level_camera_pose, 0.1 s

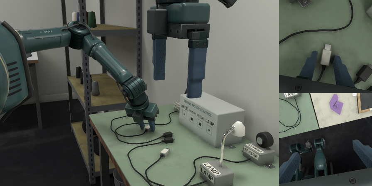R 58 106 433, 0 100 0, 36 0 -93, 110. L 30 412 942, 24 87 44, 89 0 -47, 34. Base. Camera 430, 0 28 96, 100 0 0
R515527358500600500536500407110 L508603486524587544589500453034 B500500500

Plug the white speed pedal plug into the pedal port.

R515526358 L508604486524587544588500453034
